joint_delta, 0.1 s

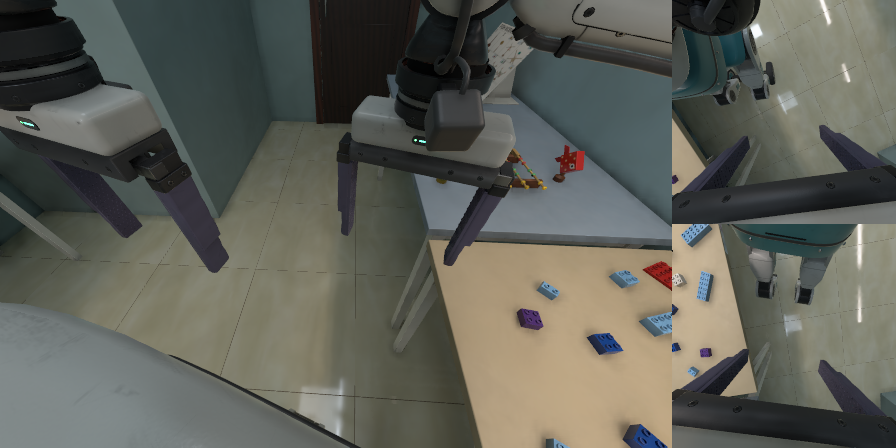R joints 110 8 -84 94 -70 97 -92, 371 31 250, 0 0 -100, 0 100 0, 128. L joints 7 118 28 136 -45 91 -128, 244 282 277, 0 0 -100, 0 100 0, 128. Torso joints 294. Base. Head 21 47. Camera 144 30 503, 64 25 -73, 37 -93 0

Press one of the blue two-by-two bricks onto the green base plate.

R500501500501500500501500 L500501501501501499501500 B493500472
